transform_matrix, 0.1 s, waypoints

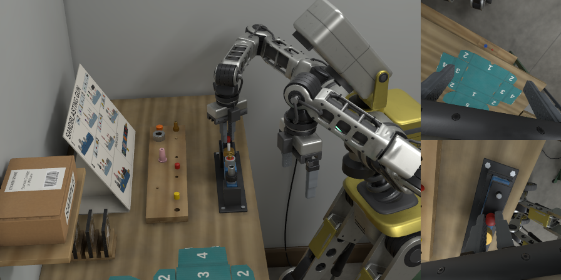R 315 -284 113, 0 0 -100, -97 -25 0, 14. L 350 270 355, 0 0 -100, 0 100 0, 110. Camera 891 1369 1244, -25 -80 -55, -95 32 -3
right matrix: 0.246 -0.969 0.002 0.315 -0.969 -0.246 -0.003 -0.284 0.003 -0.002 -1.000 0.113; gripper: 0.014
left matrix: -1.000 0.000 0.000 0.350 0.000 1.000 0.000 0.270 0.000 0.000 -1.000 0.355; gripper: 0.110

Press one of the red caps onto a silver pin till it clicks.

right matrix: 0.246 -0.969 0.003 0.315 -0.969 -0.246 -0.002 -0.284 0.003 -0.003 -1.000 0.103; gripper: 0.006
left matrix: -1.000 0.000 0.000 0.350 0.000 1.000 0.000 0.269 0.000 0.000 -1.000 0.354
